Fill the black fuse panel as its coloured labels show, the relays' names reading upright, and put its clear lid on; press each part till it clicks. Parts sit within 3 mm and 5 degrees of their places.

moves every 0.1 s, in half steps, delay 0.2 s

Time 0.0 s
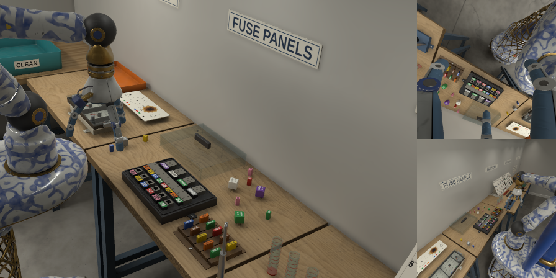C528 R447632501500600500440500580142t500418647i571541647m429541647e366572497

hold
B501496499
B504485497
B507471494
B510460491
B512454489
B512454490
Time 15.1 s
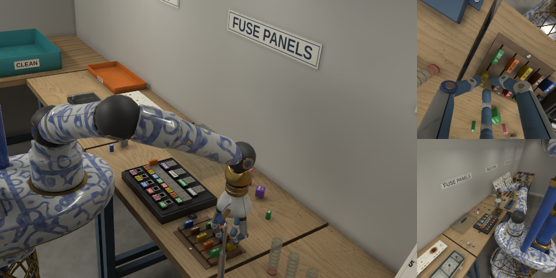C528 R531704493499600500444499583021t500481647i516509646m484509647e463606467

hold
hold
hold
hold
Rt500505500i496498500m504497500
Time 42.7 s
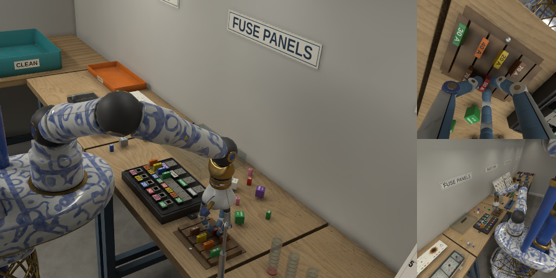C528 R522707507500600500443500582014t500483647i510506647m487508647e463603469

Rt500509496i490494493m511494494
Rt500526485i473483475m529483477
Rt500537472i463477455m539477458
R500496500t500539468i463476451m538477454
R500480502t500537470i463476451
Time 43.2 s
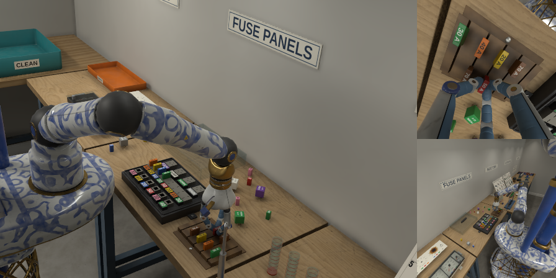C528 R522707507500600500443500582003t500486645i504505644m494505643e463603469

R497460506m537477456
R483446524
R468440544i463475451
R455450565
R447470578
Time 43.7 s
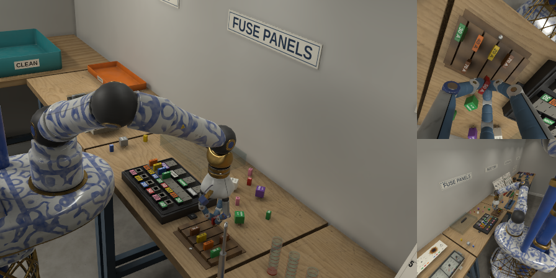C528 R518696512501600500443501582002t500487644i503505644m494505643e459596471

R445484583
R442492585
R440496585
R440500585
R442502585
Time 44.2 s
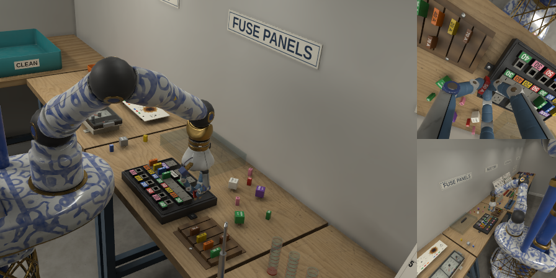C528 R503692534501600499443501582002t500487644i503505644m494505643e459587480

R443504583e519482555
R445508579e521486557
R453512568
R467518548502500502500
R482520528
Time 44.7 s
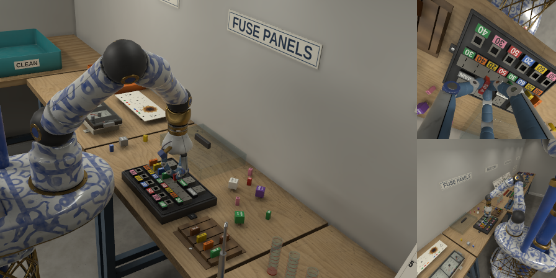C528 R488694555501600499443501582002t500487644i503505644m494505643e464582494

R492514511
hold
hold
Rt500536472
hold
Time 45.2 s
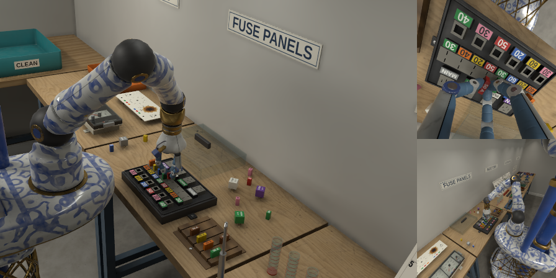C528 R485696558500600500443500582002t500487644i503505644m494505643e467584497

R500502498499498506500
R498506498499496510500
R498508498
R500510500
R500512500
R500512500
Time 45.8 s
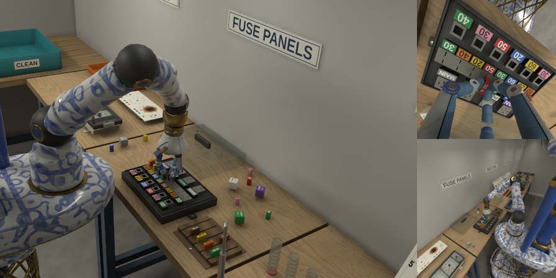C528 R485698558495600499442498581002t500487644i503505644m494505643e469586496

R500508500
hold
hold
R500512500
R500520498
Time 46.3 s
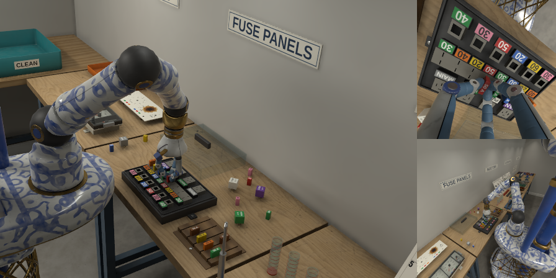C528 R485699558495600499442498581002t500488644i503505644m494506643e470587497

R500526498
R500528500500500502500t500535472
R500512500
R500502500
hold
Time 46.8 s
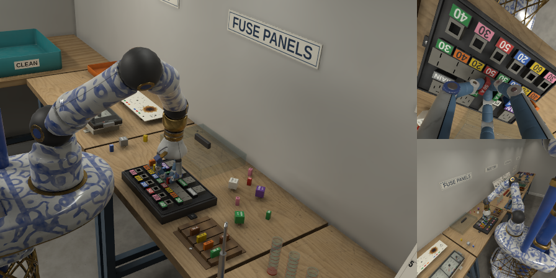C528 R485701558495600499442498581002t500488644i503506644m494506643e471589497

R500502500
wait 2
R500500500t500520488i477484479m522485481
Rt500501500i499500500m501500500
R500500500t500499500i501500500m499500500
R500500500t500499500i501500500m499501500
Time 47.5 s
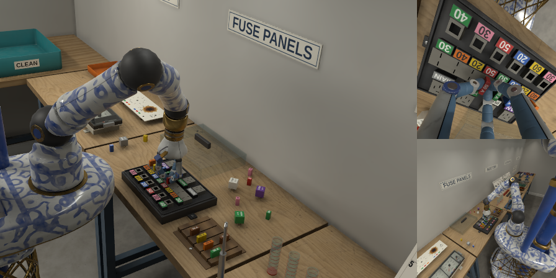C528 R485701558495600499442498581003t500487644i504506644m494506643e471588497

R500500500t500499499i501500499m499500499
R500494500
R500478498
R503462492
R512448471
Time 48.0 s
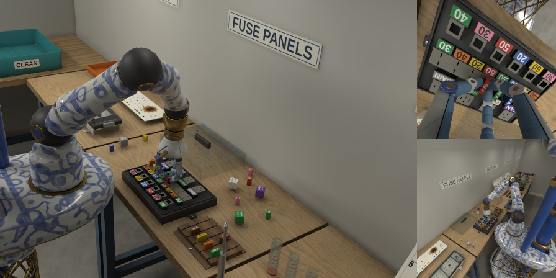C528 R485700558495600499442498581010t500484644i506508645m491508643e470587496

R521444448500500498500t500499501i505501501m497501502
R530460425i508502501m495501502
R536480414500502498500t500498502m495501502
R541494407i505501501m496501502
R538498408498500498500t500499501i503500501m497501501
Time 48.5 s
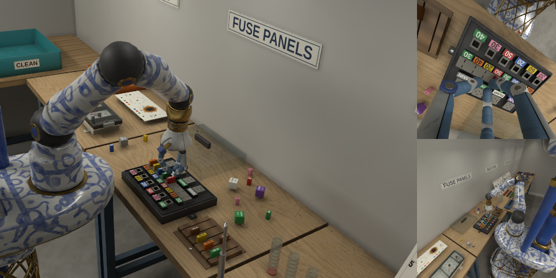C528 R490688546496600500442498581014t500484645i512509645m488508645e458583484

R538500408498500498500t500499501i502500501m498501501
R539504406498502498500
R541510407499502496500e476514465
R538514410e482518469
R536528414e490528466
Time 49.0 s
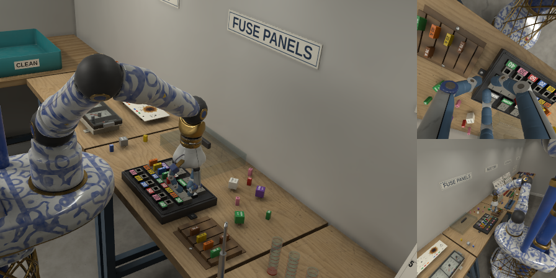C528 R501688521497600500443499582020t500482647i515509647m485509646e450587471

R535542420500500498500e500534468
R526558439e511538475
R515568462498502498500e518538482
R508560485
R503542496498500498500
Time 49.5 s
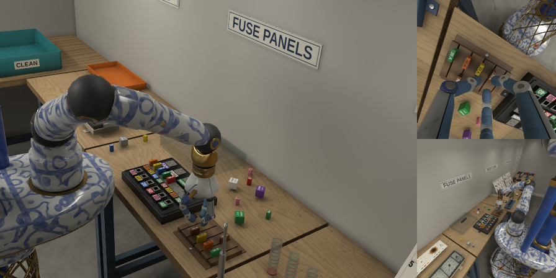C528 R510698502499600500443499582020t500482647i515509647m485509646e450595464

R500520500
R500506502
hold
hold
Rt500503500i498498500m502498500
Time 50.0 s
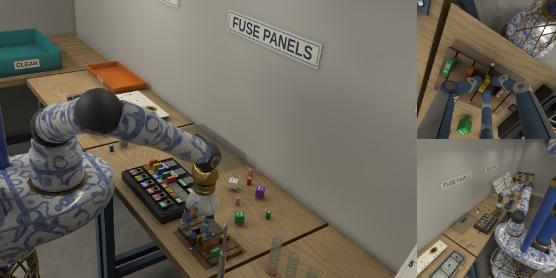C528 R511707500500600500443500582020t500482647i515509647m485509646e454600463

Rt500506500i496497500m504497500
R500500500
Rt500501500i495497500m504497500
Ri495497500m505497500
Ri495497499m501499499
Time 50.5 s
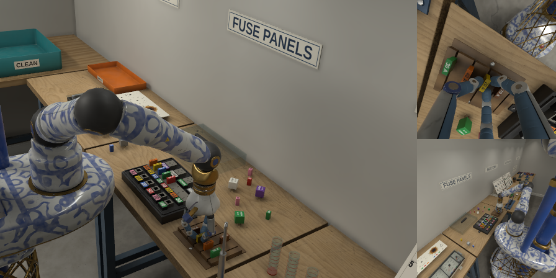C528 R511707500500600500443500582014t500485647i513508647m487508647e454600463

Rt500510495i490494494m509494494
Rt500526485i473484478m527484478
Rt500538471i462477457m539477458
Rt500540466i462475452m539476452
R500496502t500539468i462475451
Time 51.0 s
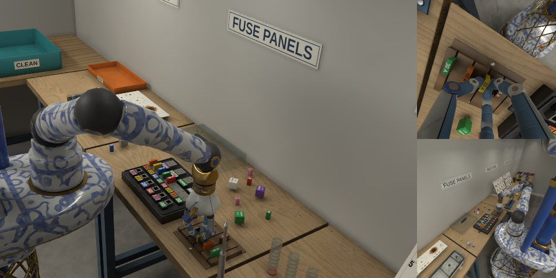C528 R511707500500600499443500582004t500486646i505505645m494505644e454600463

R500478502t500538469
R497456508m537475453
R486440530
R476438557
R469452581
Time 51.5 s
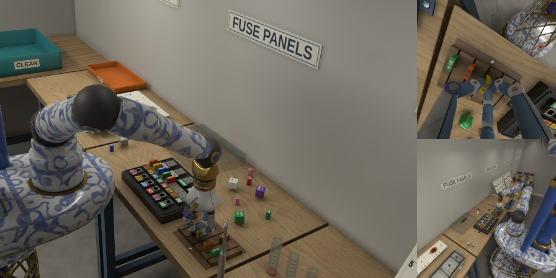C528 R511702500500600499443501582002t500488645i505506644m495506644e452597463

R463472594
R460486602
R460494604
R460500602
R460504602
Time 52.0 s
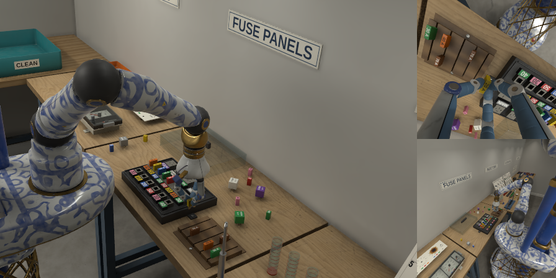C528 R502692522500600499443501582002t500488645i505506644m495506644e452587473

R463508600
R466512588
R476518561
R487522535
R494516513
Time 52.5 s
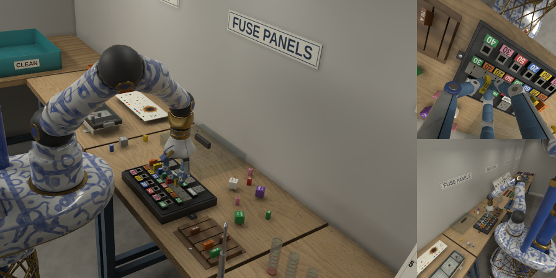C528 R491693548500600499444501583002t500488645i505506644m495506644e462584488

hold
R500500500
hold
hold
R502504500502500502500
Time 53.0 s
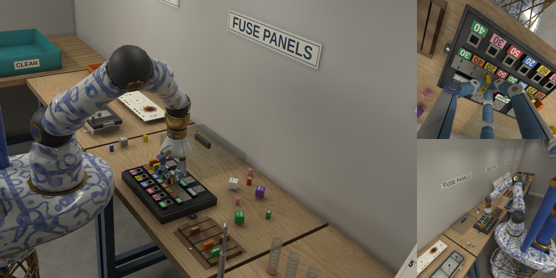C528 R489697552500600499443501582002t500488645i505506644m495506644e466586492

R502510500503500504500
R502514500
R500514500
R498510500
hold
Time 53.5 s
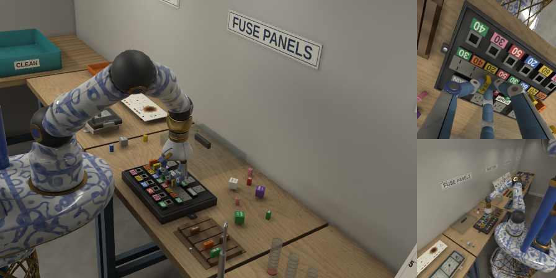C528 R490699552498600501443498582002t500488645i505506644m495506644e467588491

hold
hold
R500512500
R500520500
R500524500
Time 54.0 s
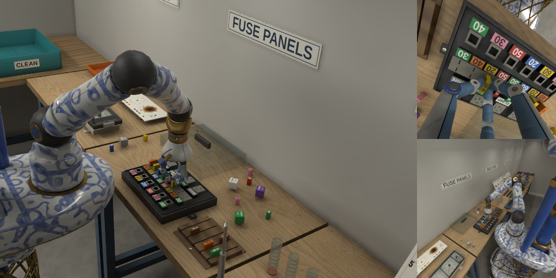C528 R490700552498600501443498582002t500488645i505506644m495506644e467588491

R500524500
R500512500
R500502500m537475454e497496506
R500500500
hold
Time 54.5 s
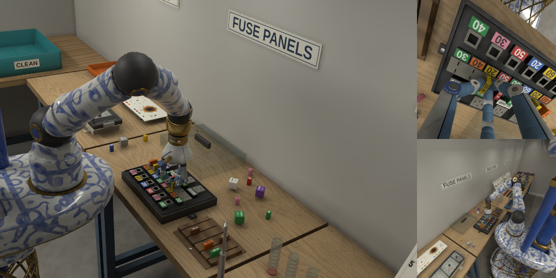C528 R490701552498600501444498583002t500489645i504507644m496507643e468589492

hold
R500500502t500521487i476484479m523484480
R500498502t500499500i499500500m501500500
Ri500501500m500501500
Rt500499500i501501500m499501500
R500498500t500499499i501500499m499500499
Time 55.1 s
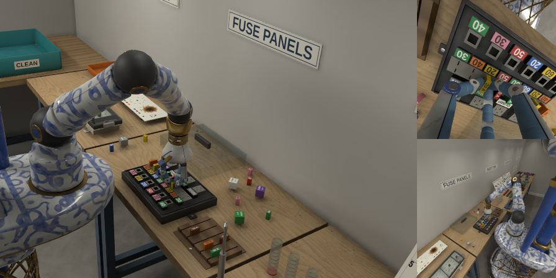C528 R490701552498600501443498582007t500486645i506508645m494508645e468588492

R500494500t500499499i501500499m499500499
R500478498t500499499i501500499
R503462490m499500500
R515452466
R526452441t500499501i505501501m495501501
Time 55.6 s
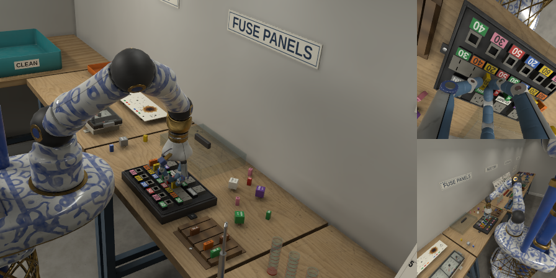C528 R490696551498600501444498582010t500484645i508508644m492508644e465586490

R533466420i506501502m494501502
R536484410498500500500t500498502i506501502m494501502
R539496406498500498500
R539500406i503500501m497500501
R539500404
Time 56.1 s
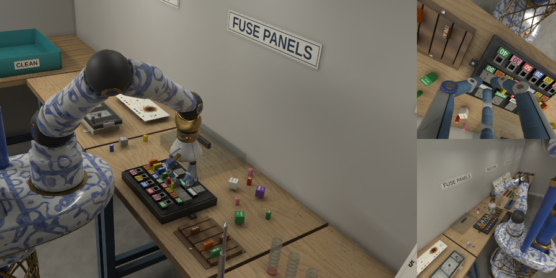C528 R498689534498600501443498582018t500482646i514509646m486509646e456585479

R539500406i501500500
R541502407498500498500
R541506407
R538520414
R533538420
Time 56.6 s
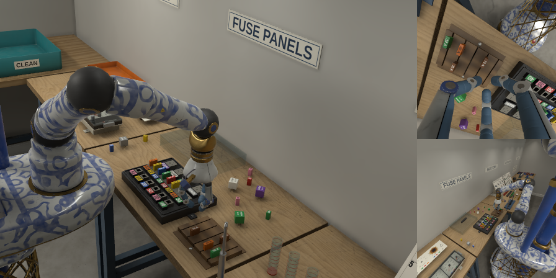C528 R509689508499600501443499582020t500482647i516509647m484509646e449590467

R524560443496500497500
R514572468
R506562489
R500542498
R498522502
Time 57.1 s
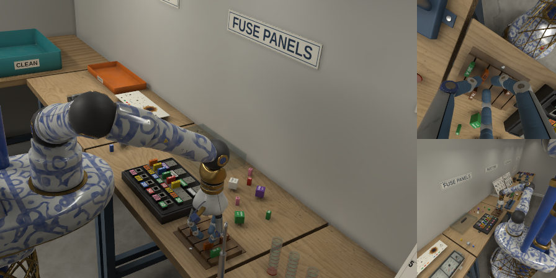C528 R516704492500600500443500582021t500482647i516509647m484509646e452602460

R500506502
hold
hold
hold
Rt500505500i496498500m504498500
hold
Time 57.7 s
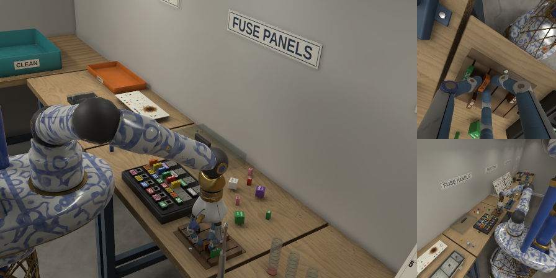C528 R515707493500600499443501582021t500482647i516509647m484509646e453604460

Rt500505500i496498500m504498500
Rt500500499i496497500m505497500
Ri495497500
Rt500500499i495496499m505496499
Ri495496499m500499499
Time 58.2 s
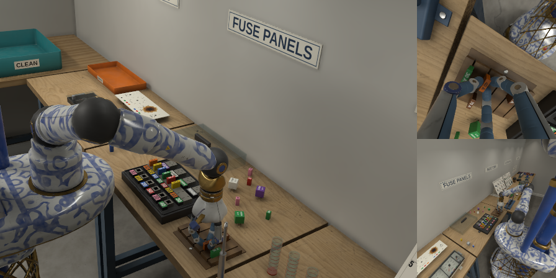C528 R515707493500600499443501582012t500484647i511507647m489507647e453604460

Rt500501500i495496499
Rt500508496i490494494m511493494
Rt500525485i473483476m530482476
Rt500537472i462477455m540476456
Rt500539468i460476447m540476449
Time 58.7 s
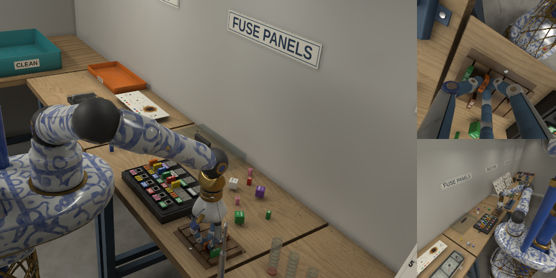C528 R515707493500600499443501582005t500484646i505504646m493504645e453604460

R500488500t500538469
R500466500t500537470i461476448m539476450
R494446517
R484436548e487452524
R472444573e494450533
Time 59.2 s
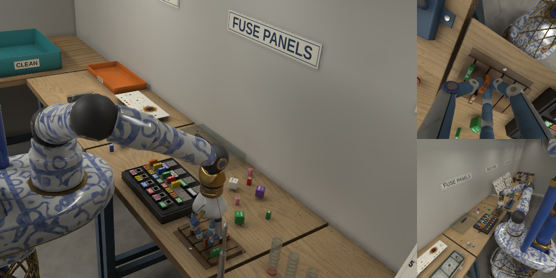C528 R515702493501600499443501582002t500487645i504504645m495504644e452602460

R464462592e503458537
R461480600502500502500e513468538
R460492604
R460498606
R458502605
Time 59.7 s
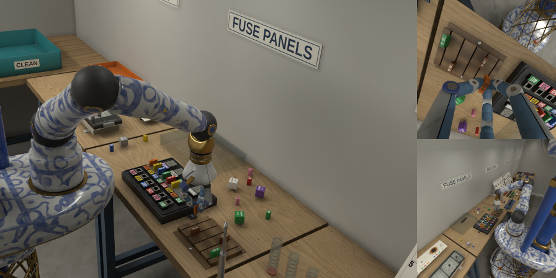C528 R505692518500600499443501582002t500487645i504504645m495505644e452589471

R458506601
R463510596
R472514577
R479522550
R491520523
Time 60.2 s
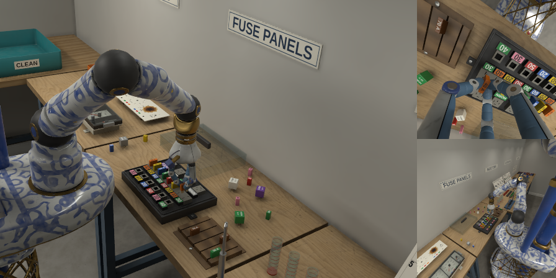C528 R496693541500600499443501582002t500487645i504504645m495505644e460586482

R497510510
hold
hold
hold
R500502500503498504500
R498504500507498509500
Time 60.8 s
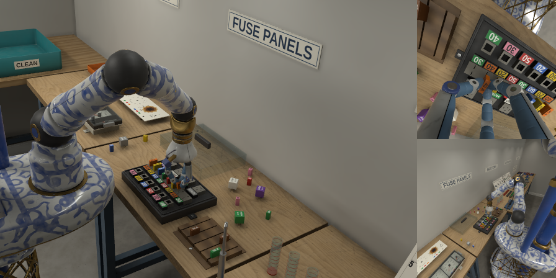C528 R494696546500600500443500582002t500487645i504504645m495505644e464587487

R500506498
R500508498
R500512500
R500514500
Rt500536471
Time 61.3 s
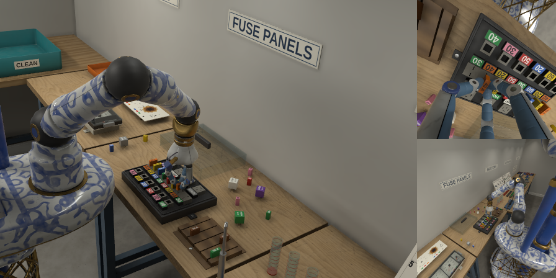C528 R493698546496600503443496582002t500487645i504504645m495505644e465590484

Ri461475449
hold
hold
R500510500
R500516500
R500518500
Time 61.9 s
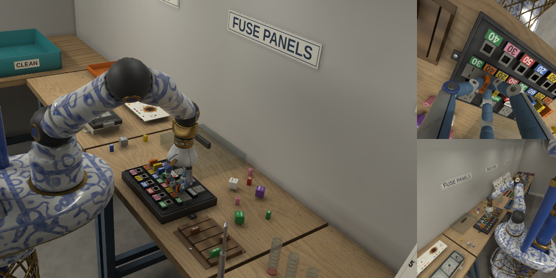C528 R493700546496600503443496582002t500487644i504505645m495505644e466591485

R500520500
R500524500
R498520500
R498512500i461475449
R498502500m539475451
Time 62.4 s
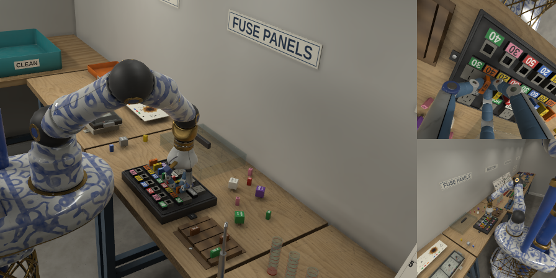C528 R494701546496600502443496582001t500487644i504505645m496505644e467592485

R498500500
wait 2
R498500500t500520488i475484478m524484479
Rt500499500i499500500m501500500
R500500500i501500500m500501500
R500500500t500499500i501501500m499501500
R500498500t500499499i501500499m499500499
